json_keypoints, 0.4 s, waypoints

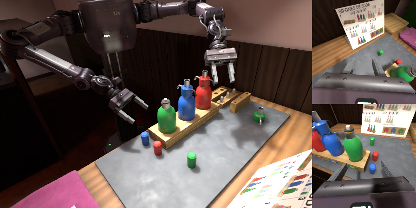R 568 -47 145, 67 52 -52, 61 -79 0, 104. L 724 261 280, 67 -30 -68, -41 -91 0, 50. Base. Camera 1194 -212 585, -79 31 -53, 42 91 -8
{"right": {"points": [487.5, -109.6, 207.6, 530.7, 1.9, 144.9, 606.2, -96.0, 144.8]}, "left": {"points": [643.1, 297.1, 361.3, 709.3, 229.2, 279.9, 737.8, 293.1, 279.8]}, "base": [0.0, 0.0, 0.000]}

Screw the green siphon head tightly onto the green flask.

{"right": {"points": [514.0, -83.6, 147.8, 542.7, 45.0, 118.4, 636.7, -35.3, 118.9]}, "left": {"points": [630.4, 401.6, 273.8, 705.5, 349.0, 188.8, 720.5, 417.3, 188.6]}}
